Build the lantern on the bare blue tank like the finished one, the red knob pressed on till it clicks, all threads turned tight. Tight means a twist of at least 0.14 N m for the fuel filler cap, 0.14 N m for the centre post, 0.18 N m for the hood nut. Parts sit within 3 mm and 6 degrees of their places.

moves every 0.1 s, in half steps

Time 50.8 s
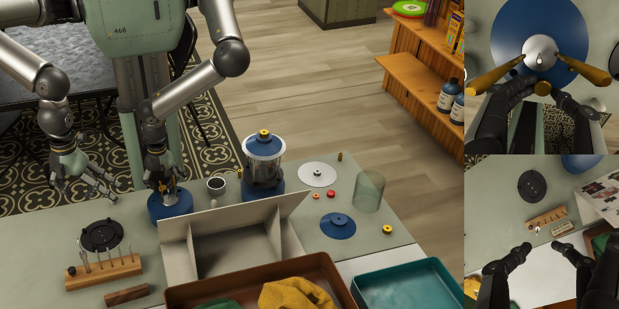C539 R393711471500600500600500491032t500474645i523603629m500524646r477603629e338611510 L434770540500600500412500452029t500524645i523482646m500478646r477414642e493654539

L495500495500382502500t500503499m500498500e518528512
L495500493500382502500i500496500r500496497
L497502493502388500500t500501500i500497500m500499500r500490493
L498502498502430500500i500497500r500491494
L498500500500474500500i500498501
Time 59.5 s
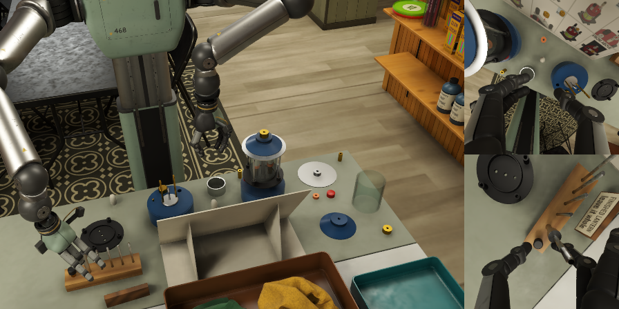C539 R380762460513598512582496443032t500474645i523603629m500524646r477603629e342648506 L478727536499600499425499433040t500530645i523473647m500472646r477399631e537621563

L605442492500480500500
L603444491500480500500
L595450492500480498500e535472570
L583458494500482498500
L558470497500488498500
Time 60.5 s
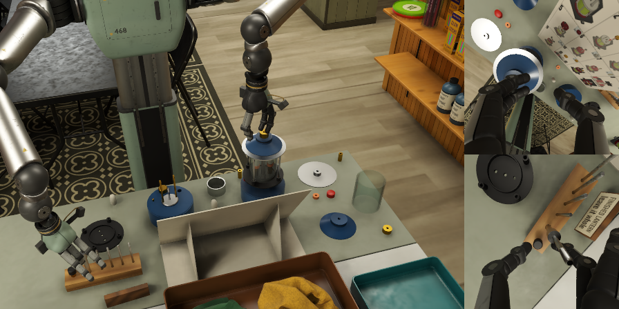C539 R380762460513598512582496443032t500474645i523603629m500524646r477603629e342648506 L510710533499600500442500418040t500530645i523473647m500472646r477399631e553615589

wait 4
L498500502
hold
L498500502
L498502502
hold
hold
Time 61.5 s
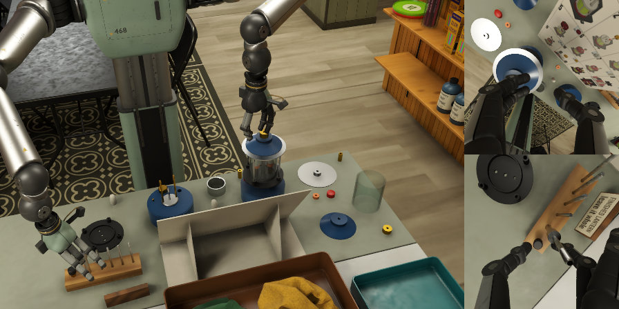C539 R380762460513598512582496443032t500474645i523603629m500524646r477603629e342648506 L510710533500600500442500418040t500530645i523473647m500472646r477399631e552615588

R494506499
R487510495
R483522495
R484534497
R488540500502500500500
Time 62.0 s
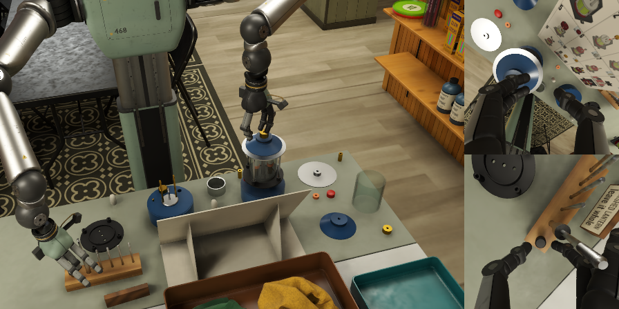C539 R377767458513598512582496443032t500474645i523603629m500524646r477603629e344651507 L510710533500600500442500418040t500530645i523473647m500472646r477399631e552615588

R496536499
R500528500
R499518504
hold
hold
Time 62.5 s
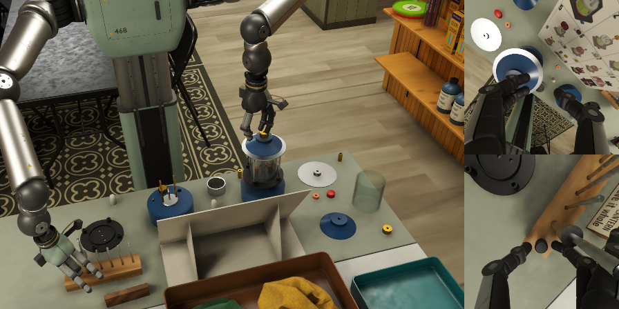C539 R377773458513598513582497443032t500474645i523603629m500524646r477603629e347656507 L510710533500600500442500418040t500530645i523473647m500472646r477399631e552615588

hold
Rt500501500m500499500
Rt500505500m500496500
Rt500508500m500492500
Rt500508500
Rt500504499i500499501m500495499r500499501
Rt500507497i500496503m500489496r500496503
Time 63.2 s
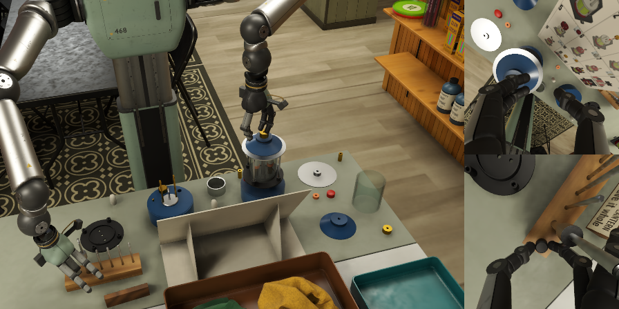C539 R377772458513598513582497443019t500481645i523603629m500518647r477603629e347656507 L510710533500600500442500418040t500530645i523473647m500472646r477399631e552615588

Rt500510496i500494505m500484493r500494505
Ri500494505r500494505
Rt500510497i500494505r500494505
Ri500494505m500486495r500494505
Ri500493505r500493505
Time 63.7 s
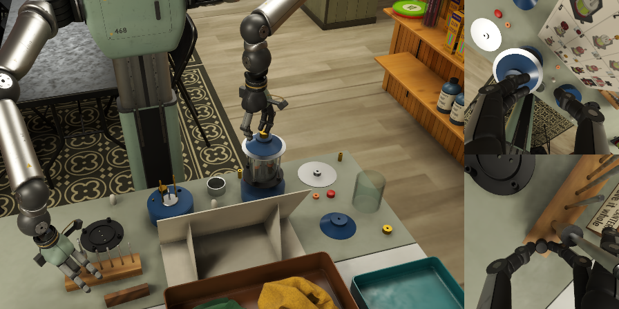C539 R377772458513598513582497443016t500482644i523595636m500516646r477595636e347656507 L510710533500600500442500418040t500530645i523473647m500472646r477399631e552615588

R500500502i500493505r500493505
R500488502
R500472502i500494503r500494503
R500442502
R499414504500498500500
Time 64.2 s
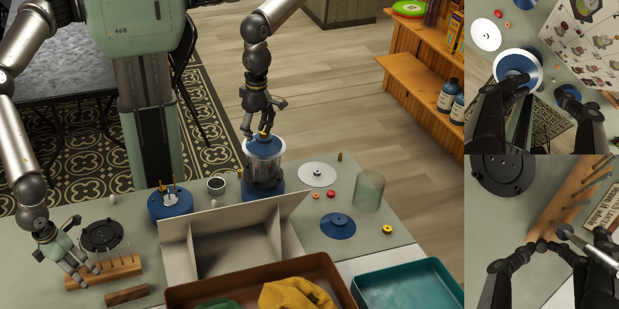C539 R377766458513598512582497443016t500482644i523585642m500516646r477585642e344651507 L510710533500600500442500418040t500530645i523473647m500472646r477399631e552615588

R500396510500492500500i500495503r500495503
R503394517500486500500i500494503r500494503
R508410530500476500500
R514432543500466500500
R523454561502452500500
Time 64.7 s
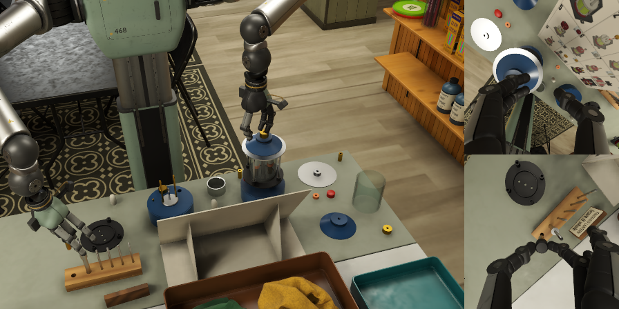C539 R379741464510599514591496459016t500482644i523579645m500516646r477579645e333635508 L510710533500600500442500418040t500530645i523473647m500472646r477399631e552615588

R530468575502438498500
R537482584502428500500
R541490585500428500500
R543496584502428500500e536474491
R545498582502426500500e547474489
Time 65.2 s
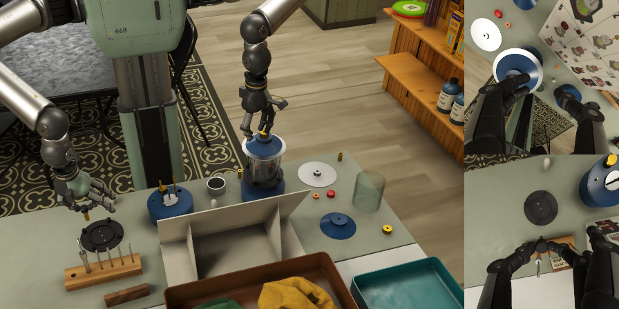C539 R389736486500598518598496521016t500482644i523579645m500516646r477579645e336627507 L510710533500600500442500418040t500530645i523473647m500472646r477399631e552614588

R550500579500426500500e555478488
R552500577500426498500e561482489
R555502576502424498500e567482491
R557502574502426498500
R559500573502426500500
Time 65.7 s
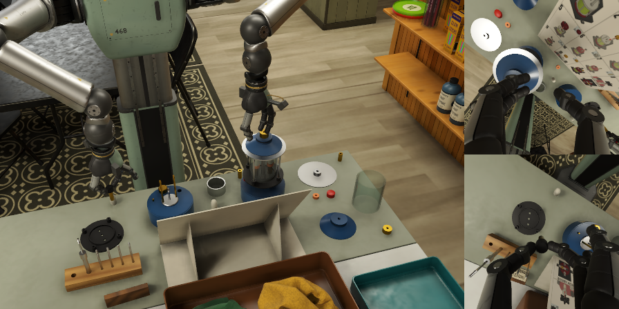C539 R403736506489598514561496579016t500482644i523579645m500516646r477579645e353623505 L510710533500600500442500418040t500530645i523473647m500472646r477399631e552615588

R562498569500426500500
R564502567500426498500
R567502566500428498500e598484511
R567500562500428498500
R570500560500426500500
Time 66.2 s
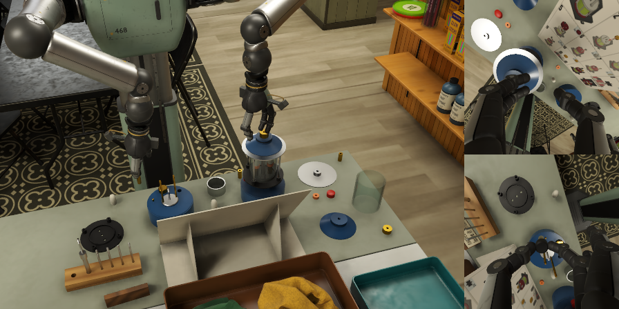C539 R420736521483598505503496600016t500482644i523579645m500516646r477579645e379620506 L510710533500600500442500418040t500530645i523473647m500472646r477399631e552614588

R573502557500426500500
R573502553500428498500
R568500548500434498500
R561502542500442498500e574488541
R547514531500456498500
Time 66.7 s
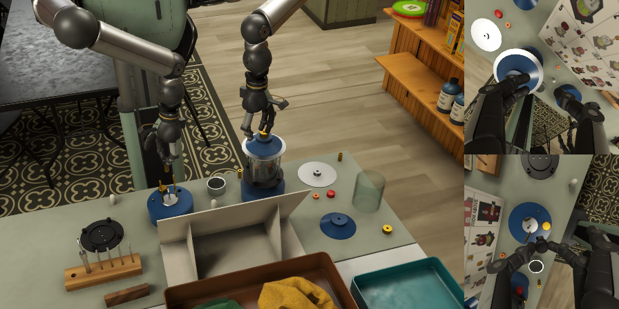C539 R441736536484598492437495577016t500482644i523579645m500516646r477579645e403619516 L510710533499600500442500418040t500530645i523473647m500472646r477399631e552614588

R533530521500470498500e537522519
R517554509500484498500e513564498
R506578503e494602487
R498574502e488598488
R495556503e494566497
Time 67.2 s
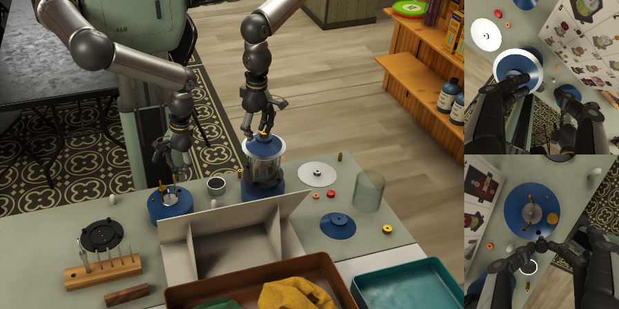C539 R446751538485598491426495567016t500482644i523579645m500516646r477579645e407637516 L510710533500600500442500418040t500530645i523473647m500472646r477399631e552614588

R498530502e502530502
R499516504
hold
hold
R496502499498500500500
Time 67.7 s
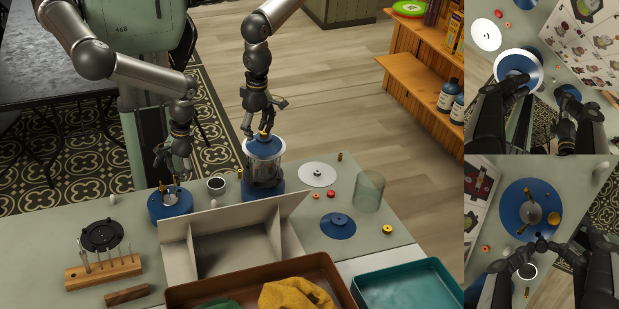C539 R446755539486598490426496567016t500482644i523579645m500516646r477579645e407642516 L510710533499600500442499418040t500530645i523473647m500472646r477399631e552614588

hold
R498500502
hold
hold
hold
hold
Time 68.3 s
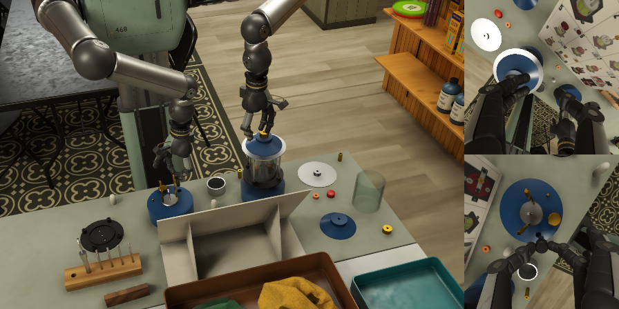C539 R446755538485598490426496567016t500482644i523579645m500516646r477579645e407642517 L510710533499600500442500418040t500530645i523473647m500472646r477399631e552614588

hold
hold
R496502499
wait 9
R498504498
R501506496
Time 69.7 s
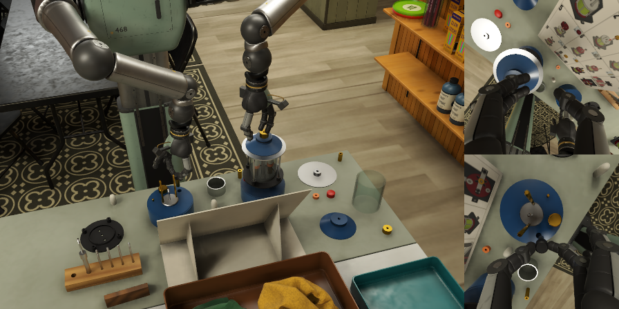C539 R446756538485598490426496567016t500482644i523579645m500516646r477579645e407642516 L510710533499600500442500418040t500530645i523473647m500472646r477399631e552614588

R501508496
R500510498
R498512500
R498512500
R498512502e498514500
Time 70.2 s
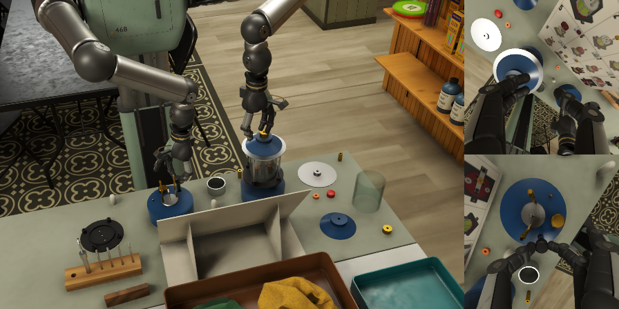C539 R447758537485598490426496567016t500482644i523579645m500516646r477579645e407644517 L510710533499600500442500418040t500530645i523473647m500472646r477399631e552614588

R498512502e496520499
R498510502e496518499
R498508500e496512499
Re498506500
R498502502
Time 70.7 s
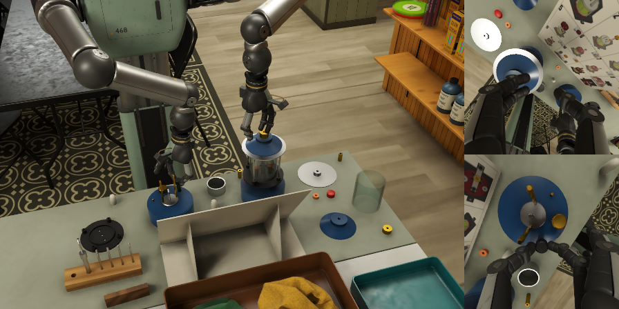C539 R447760537485598490426496567016t500482644i523579645m500516646r477579645e406648517 L510710533499600500442500418040t500530645i523473647m500472646r477399631e552614588

hold
hold
R498512502
R498524502
R498534502
R500538502e497534506
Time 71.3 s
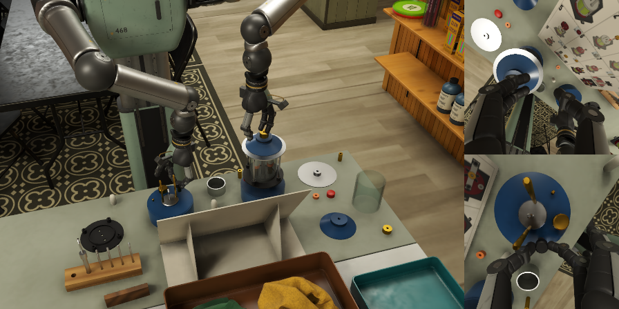C539 R447765537485598490426496567016t500482644i523579645m500516646r477579645e406651517 L510710533499600500442500418040t500530645i523473647m500472646r477399631e552614588

R498530502e495536505
R498518502e495524503
Re494508499
R498502502
hold
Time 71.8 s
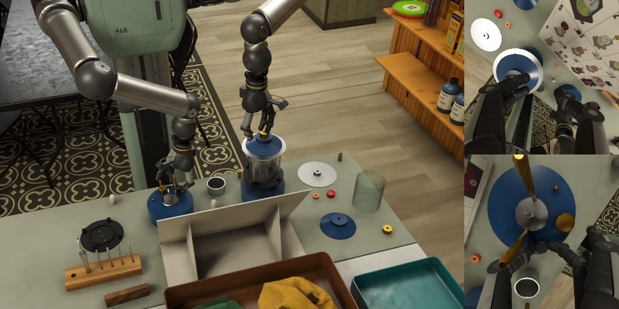C539 R447769537485598490426496567016t500482644i523579645m500517646r477579645e405657518 L510710533499600500442500418040t500530645i523473647m500472646r477399631e552614588

hold
Lt500502501i500496501m500498501
Lt500513504i500483502m500487504
Lt500526505i500457500m500470504
Lt500537501i500434485m500460500
Lt500534498i500442481m500465497
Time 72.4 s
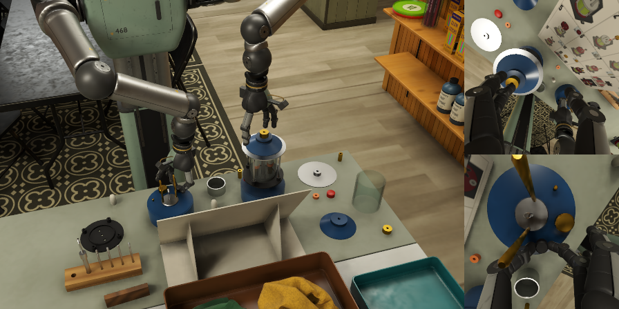C539 R447769537485598490426496567016t500482644i523579645m500517646r477579645e405657518 L510710533499600500442500418097t500555649i523423645m500441650r477399631e552614588

hold
Lt500515496i500485490m500491497
Li500494495
hold
Rt500505499i500499500m500492498r500499500 Lt500499499m500503500r500498498
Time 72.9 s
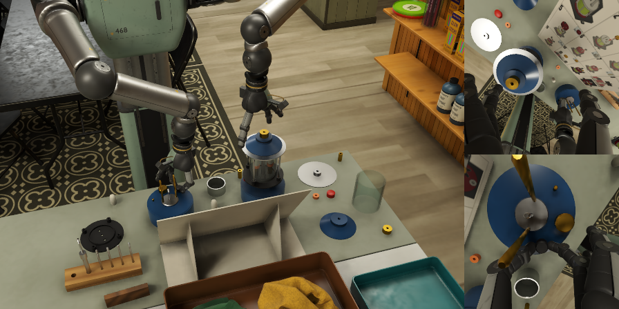C539 R447769537485598490426496567016t500482644i523579645m500517646r477579645e405657518 L510710533499600500442500418126t500574645i523398630m500427647r477399631e552614588

Rt500499500i500501500m500499500r500501500 Lt500494499m500506500
Ri500501500m500501500r500501500 Lt500491500m500509500
Rt500499500i500501500r500501500 Lt500490500m500510500
Rt500499500i500499500m500501500r500499500 Lt500490500m500511500
Rt500499500 Lt500492500m500511500
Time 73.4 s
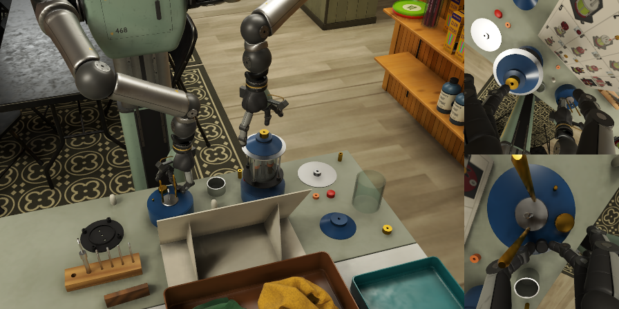C539 R447769537485598490426496567020t500481645i523579645m500519647r477579645e405657518 L510710533499600500442500418104t500562646i523398629m500441647r477400632e552614588

Rt500495500m500504500 Lt500494499m500511499
Rt500494500 Lt500495499m500511499
Rt500494500 Lt500494500m500504500
Rt500495500 Lt500493500m500505501
Lt500492500m500504501
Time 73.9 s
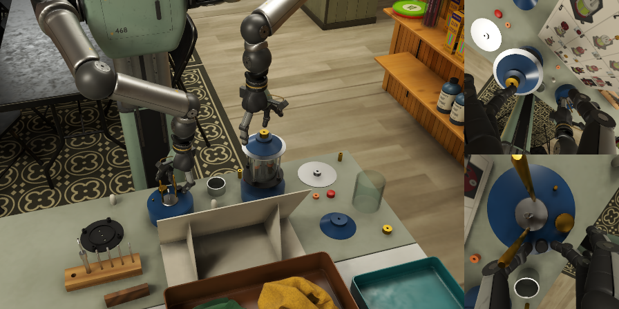C539 R447769537485598490426496567029t500475644i523579645m500522647r477579645e405657518 L510710533499600500442500418085t500554645i523398629m500451647r477400632e552614588

Lt500498500m500502500
Lt500495500i500502502m500514499r500499499
Lt500502500i500499500m500501500r500497498
Rt500501500 Lt500498500
Lt500496500m500495500
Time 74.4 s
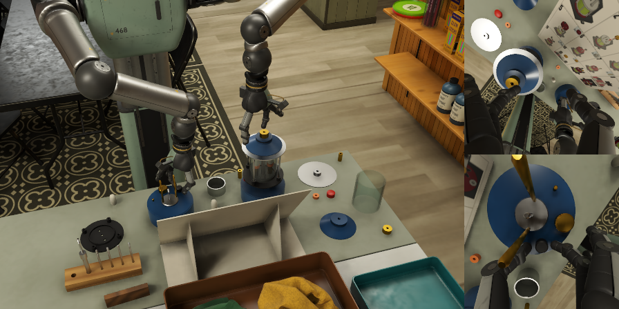C539 R447769537485598490426496567031t500474644i523579645m500523647r477579645e405657518 L510710533499600500442500418077t500551645i523397629m500457647r477399631e552614588

hold
Rt500501500
Rt500501500 L495496503500498500500
Rt500502500 L491486506500494500500
R498494502 L484482511500484498500e498482502
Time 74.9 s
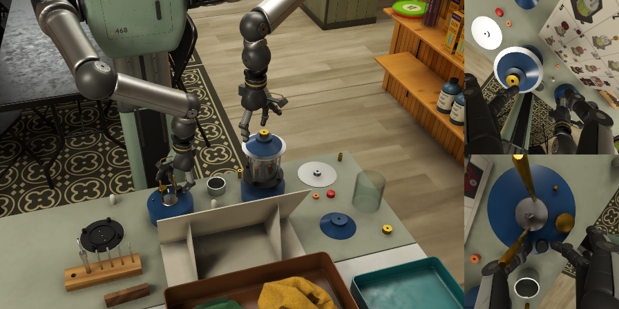C539 R447769537485598490426496567029t500476644i523579645m500523647r477579645e405657518 L509708534499600500445499416075t500547645i523399630m500455647r477398629e552614588

R498480502 L476484520500472498500e490470498
R496456499t500500501i500510495r500510495 L464502526500462500500e487476491
R496426499i500514492r500514492 L455528530502452500500
R498406500t500499500i500514492m500501500r500514492e505412487 L451554533502446500500
R498402500t500499500i500513491r500513491e508400491 L449568533500444502500
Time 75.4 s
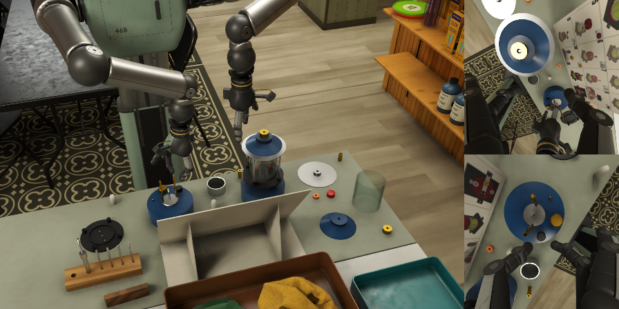C539 R447753537486598490426496567029t500476645i523590639m500523647r477590639e404645515 L500712540500600501479501402075t500547645i523399630m500455647r477398629e550612584

R491416496500502502500i500511492r500511492e497408493 L451576533500444502500e493546464
R475442491500506500500i500509493r500509493e478430488 L451582533502444502500e491556462
R448472482502512498500e448458474 L451584531502446500500
R421492466503518494500 L452584529500448500500
R399508456503524494500 L452592527500452500500
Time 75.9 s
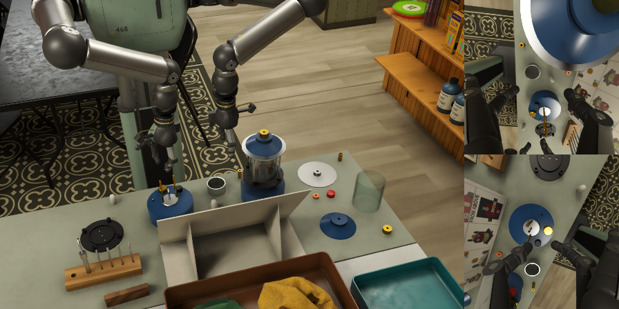C539 R434740531487599492433497575030t500475645i523602630m500523647r477602630e393630509 L487737549500600501533501406075t500547645i523399630m500455647r477398629e546627572

R393518455505526493500i500501499r500501499 L459598525500456502500
R393524455505526493500e361516471 L465602522500462502500
R392528457503526494500e363522484 L472606521500468502500
R390530456501526494500e360514495 L476604518500474502500
R392530457502526492500e362508506 L481590513500480502500
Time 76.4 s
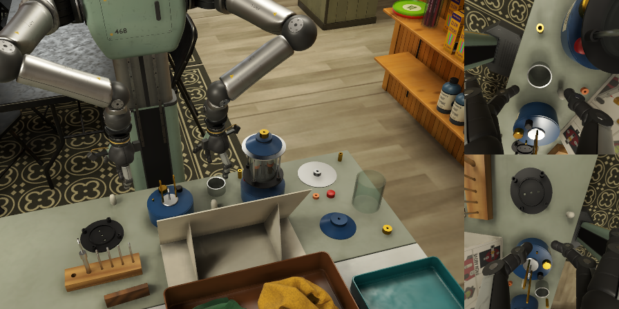C539 R405746519492600498454498589030t500475645i523602629m500523647r477602629e357634503 L479764555499600502560502420075t500547645i523399630m500455647r477398629e540649566

R393532455502526492500e364506519 L486570508500486500500
R391532454501528494500e359524534 L491548506500492500500
R396530458501526494500e370524542 L495530503
R406526461501522494500 L497516504500498500500
R428522470501518496500 L499508504
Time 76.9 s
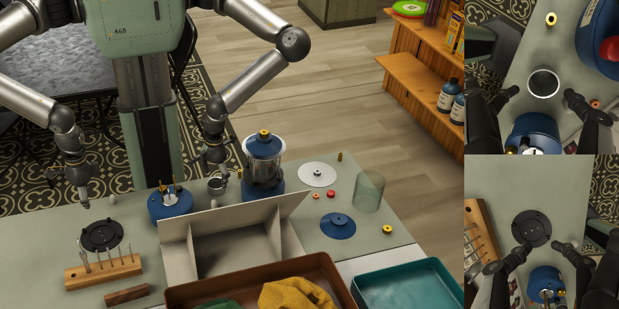C539 R378754508499600500475499597030t500475645i523603629m500523647r477602629e322639512 L477774556499600502565502424075t500547645i523399630m500455647r477398629e537657565

R453514481499512496500e445506530
R471510490498508498500e465510522
R485504495
R494502499
hold
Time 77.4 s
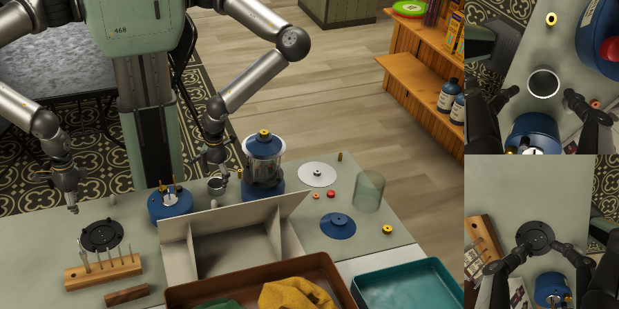C539 R372756506500600500480500598030t500475645i523603629m500523647r477602629e314641517 L477774556499600502565502424075t500547645i523399630m500455647r477398629e537657565

hold
hold
hold
R504502503 L502502502
hold
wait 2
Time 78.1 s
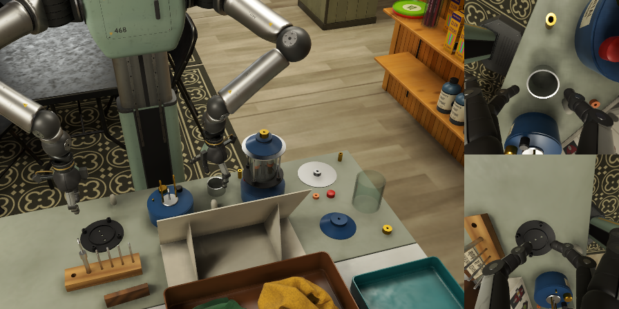C539 R372756506500600500480500598030t500475645i523603629m500523647r477602629e314641517 L478774556499600502565502424075t500547645i523399630m500455647r477398629e537657565

L502510502
L504520503498498500500e506516511
L502530502e508530520
L502534502
L500526500
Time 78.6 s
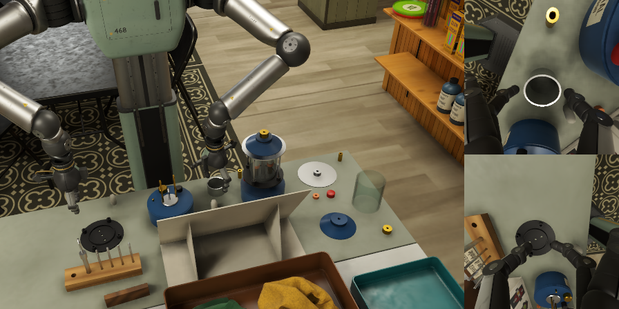C539 R373755506500600500480500598030t500475645i523603629m500523647r477602629e314641517 L478780556499600501566502425075t500547645i523399630m500455647r477398629e537663568

L500516500
hold
hold
L499502504i500499499m500502500
Lt500496500m500505500
Lt500492500m500509500
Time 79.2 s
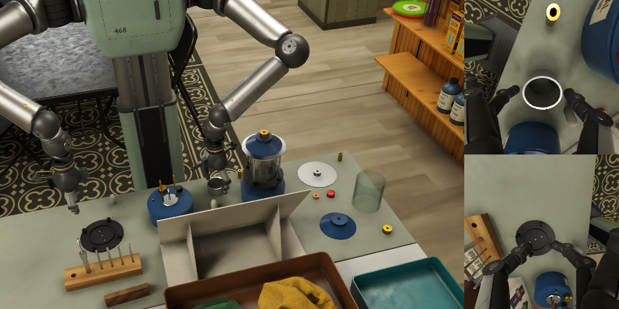C539 R372756506500600500480500598030t500475645i523603629m500523647r477602629e314641517 L478781556499600501566501425073t500547645i523399631m500456647r477398629e536664568

Lt500489500m500505500
Lm500505500
Lt500496500m500505500
Lt500499499m500506499r500501501
Lt500495499i500501501m500513498r500505504
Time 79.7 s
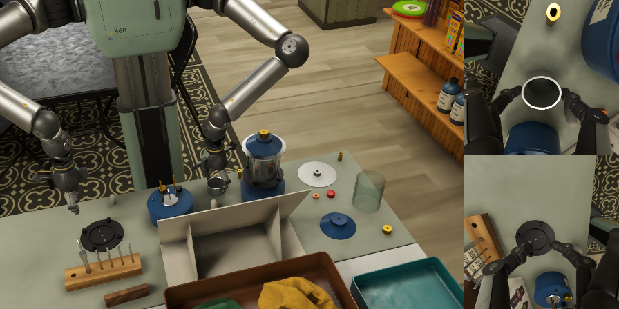C539 R372756506500600500480500598030t500475645i523603629m500523647r477602629e314641517 L478781556499600501566501425060t500540645i523399631m500462647r477398629e536664568

Lt500490498i500504504m500518497r500506505
Li500507506r500506505
Lt500487498i500508506m500517497r500506505
Li500506505m500517497r500506505
Li500506504r500507505
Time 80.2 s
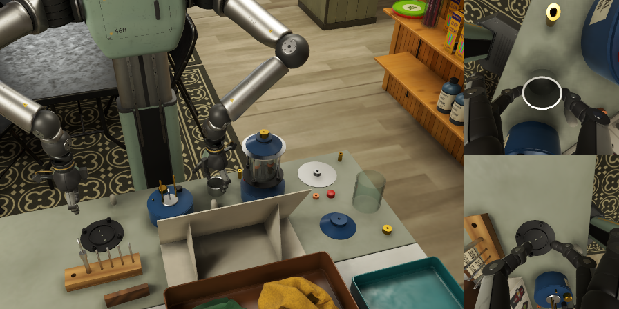C539 R372756506500600500480500598030t500475645i523603629m500523647r477602629e314641517 L478781556499600501566501425058t500539645i523407637m500464646r477406636e536664568

Li500506504r500507504
Lr500506504
L502500502i500505503r500507504
L502486502r500507504
L500468500r500505502
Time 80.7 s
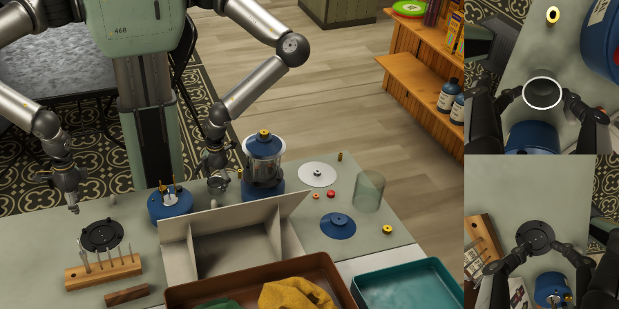C539 R372756505500600500480500598030t500475645i523603629m500523647r477602629e314641517 L478779556499600501566501425058t500539645i523414642m500464646r477417643e537663568

L489442494500504500500i500502501r500504502
L476418485500508500500
L461402472500514500500i500502501r500504502e484438458
L447400459500518500500e464430442
L436402451500520498500i500502501r500502501
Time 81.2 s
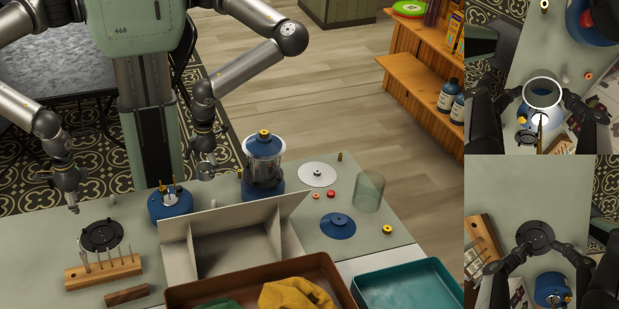C539 R373756506500600500480500598030t500475645i523603629m500523647r477602629e314641517 L468755548498600501557501418058t500539645i523416643m500464646r477422645e534650560

R500500502 L432408450500520498500
L429412448500522500500
L429418446500524500500i500502501r500501500e433434448
L431430448500522498500e422424452
L433448448500520498500e426434459
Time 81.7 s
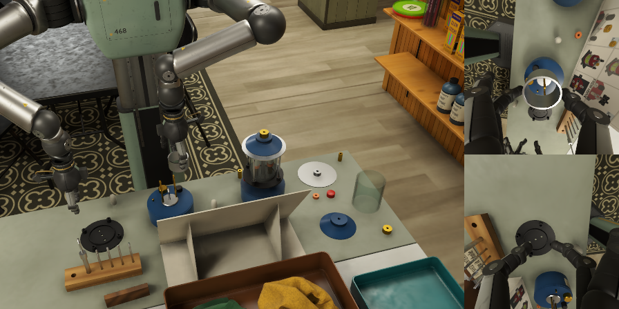C539 R372756506500600500480500598030t500475645i523602629m500523647r477602629e314641517 L449733533500600501539501408058t500539645i523419644m500464646r477423645e516633545

L443480458500518500500e438468472
L461512470500512502500e461496482
L482532486500506502500e480514490
L497534495e489516496
L502530502e492516498
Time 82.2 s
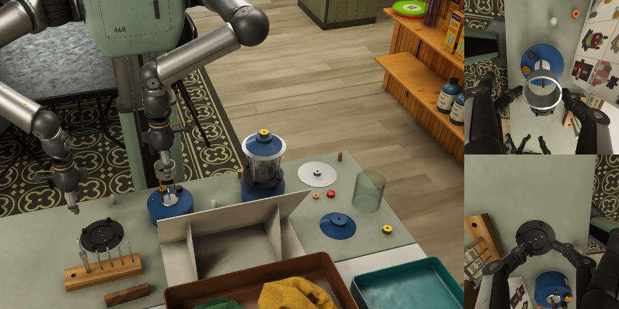C539 R372756506500600500480500598030t500475645i523603629m500523647r477603629e315641517 L442738527499600502532502405058t500539645i523419644m500464646r477423645e505632541

L502516502e500510500
L500502502
hold
hold
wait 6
L504502503
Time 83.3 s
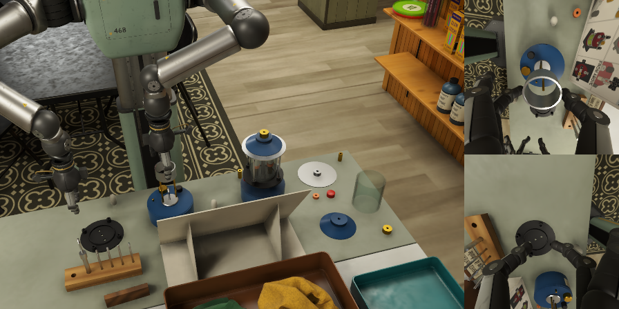C539 R372756506500600500480500598030t500475645i523603629m500523647r477603629e314641517 L441738527499600501532502405058t500539645i523419644m500464646r477423645e505634540

hold
hold
hold
hold
L501510504
L501522506
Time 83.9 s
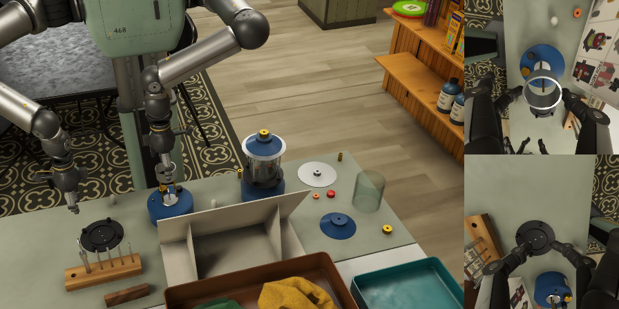C539 R372755506500600500480500598030t500475645i523603629m500523647r477603629e314641517 L442740527499600501532502405058t500539645i523419644m500464646r477423645e505634541

L501544504
L500562502
L500574502
L502576502
L502564502
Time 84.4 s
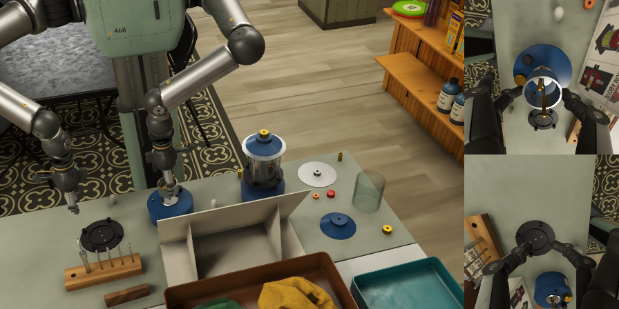C539 R372756505500600500480500598030t500475645i523603629m500523647r477603629e314641517 L442757527499600502532502405058t500539645i523419644m500464646r477423645e503645540

L502546502
L502526502
L499514504
L500506502500500502500
hold
